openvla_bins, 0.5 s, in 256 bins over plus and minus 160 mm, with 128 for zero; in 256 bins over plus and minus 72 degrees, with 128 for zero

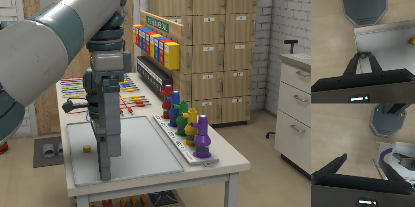R -88 59 749, 1 95 31, -23 -30 93, 128. L -140 188 1085, 1 95 31, -27 -30 92, 40. Base. Camera 540, -1 -95 -31

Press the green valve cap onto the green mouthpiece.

128 128 128 128 128 128 255 128 128 128 128 127 128 0 128 128 128
